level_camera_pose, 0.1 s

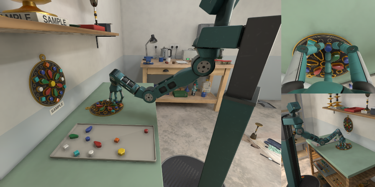R -189 456 888, -1 100 0, 29 0 -96, 26, tips 0 -22 152, 19 11 153, -18 11 152. Base. Camera 478, 0 40 92, 100 0 0
R453614472499600500529500404026t500500500i500500500m500500500 B500500500

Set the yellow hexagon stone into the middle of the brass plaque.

R453612472499600500529500404026
